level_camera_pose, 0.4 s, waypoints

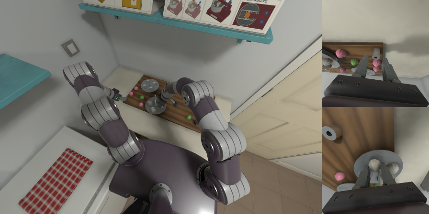R 2 688 463, -25 96 13, -46 0 -89, 33. L -309 686 528, 31 86 40, -79 0 61, 40. Base. Head 18 57. Camera 766, 0 84 54, 100 0 0
R500672366475596513454500411033 L423671382531586540421500561040 B500500500 E500500

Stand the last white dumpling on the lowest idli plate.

R500676366475596513454501411032 L424679384532586540421501561036
